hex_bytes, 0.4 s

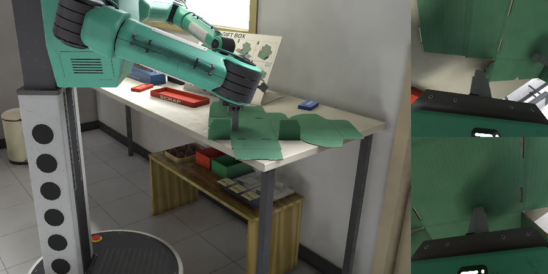R 103 468 1355, 0 100 0, -3 0 -100, 0. L 66 431 1551, -1 94 -33, -2 -33 -94, 0. Base. Camera 483, 0 35 94, 100 0 0

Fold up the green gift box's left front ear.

800805800800800800FF1809AA58F77277F8800FFB800800800
